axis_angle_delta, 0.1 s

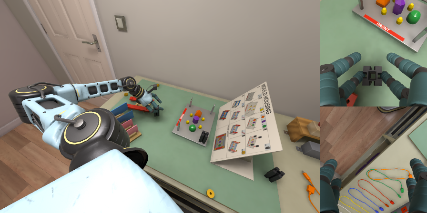R 431 -339 274, 0 0 -100, 24 97 0, 112, tips 19 -66 131, 19 66 131, -19 66 131, -19 -66 131. L 368 489 104, 58 -27 -77, -42 -91 0, 39, tips 19 28 131, 19 -27 131, -19 -23 133, -19 19 132. Base. Head 56 45. Camera 98 69 607, 40 58 -71, 83 -56 0

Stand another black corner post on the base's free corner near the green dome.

right position: 0.0 0.0 0.0; rotation: 0.94 -0.34 0.02 0.1; index: 0.0 0.0 0.0; middle: 0.0 0.0 0.0; ring: 0.0 0.0 0.0
left position: 0.9 -3.7 4.3; rotation: 0.00 0.01 -1.00 11.5; gripper: 4.0; thumb: 0.0 0.0 0.0; index: 0.0 0.0 0.0; middle: 0.0 1.1 -0.3; ring: 0.0 -1.4 -0.5
base: 0.0 0.0 0.0
